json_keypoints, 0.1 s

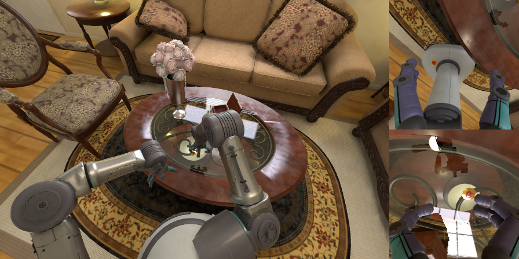R 358 -220 91, 0 0 -100, 50 86 0, 44, tips 0 -29 84, 8 27 85, -8 27 85. L 275 -23 213, 0 0 -100, 0 -100 0, 83, tips 0 50 96, 8 -49 97, -8 -49 97. Camera 46 -33 778, 52 -27 -81, -46 -89 0
{"right": {"points": [358.2, -220.1, 210.6, 341.9, -248.2, 90.7, 374.1, -192.8, 90.5], "thumb": [0.0, -28.6, 83.8], "index": [7.6, 26.8, 84.8], "middle": [-7.6, 26.8, 84.8]}, "left": {"points": [274.9, -23.4, 333.1, 275.0, -75.0, 213.1, 275.0, 28.2, 213.1], "thumb": [0.0, 50.0, 96.0], "index": [7.6, -49.3, 96.7], "middle": [-7.6, -49.3, 96.7]}}

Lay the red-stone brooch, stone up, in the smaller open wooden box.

{"right": {"points": [388.8, -214.3, 178.0, 369.4, -239.1, 58.1, 407.6, -189.8, 57.9], "thumb": [0.0, -26.8, 84.0], "index": [7.6, 27.1, 85.0], "middle": [-7.6, 27.1, 85.0]}, "left": {"points": [274.9, -23.5, 333.0, 275.0, -75.1, 213.0, 274.9, 28.1, 213.0]}}
